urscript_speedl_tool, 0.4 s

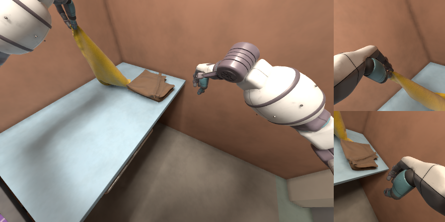R 160 350 466, -2 98 18, -12 -18 98, 31, tips 22 32 154, 30 84 155, 6 83 154. L -444 130 659, -26 91 32, 62 41 -67, 0, tips 21 -55 151, 31 -67 154, 6 -66 153. Base. Head 3 49. Camera 1405, 0 75 66, 100 0 0

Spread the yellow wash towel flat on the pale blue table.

speedl(in_tool([0.000, 0.000, 0.000, 0.00, 0.00, 0.00]), a=5) # right
rq_move(189) # right
set_thumb([0.000, 0.000, 0.000]) # right
set_index([0.000, 0.000, 0.000]) # right
set_middle([0.000, 0.000, 0.000]) # right
speedl(in_tool([-0.137, 0.046, -0.057, 0.06, -0.02, 0.04]), a=5) # left
rq_move(255) # left
set_thumb([0.000, 0.000, 0.000]) # left
set_index([0.000, 0.000, 0.000]) # left
set_middle([0.000, 0.000, 0.000]) # left
set_base([0.000, 0.000, 0.000])
set_head([0.00, 0.00])
